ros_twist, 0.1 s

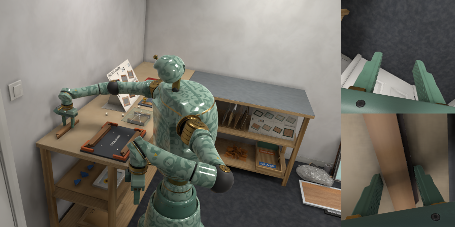R 571 -494 21, 0 0 -100, 81 -59 0, 46. L 371 410 209, 1 0 -100, 25 97 0, 46. Base. Camera 602 1181 978, -35 -82 -46, -93 35 9

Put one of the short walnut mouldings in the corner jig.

right_twist: {linear: {x: -0.005, y: 0.000, z: -0.003}, angular: {x: 0.00, y: 0.00, z: -0.04}}
right_gripper: {position: 0.046}
left_twist: {linear: {x: 0.000, y: 0.000, z: 0.000}, angular: {x: 0.00, y: 0.00, z: 0.00}}
left_gripper: {position: 0.046}
cmd_vel: {linear: {x: 0.000, y: 0.000}, angular: {z: 0.00}}
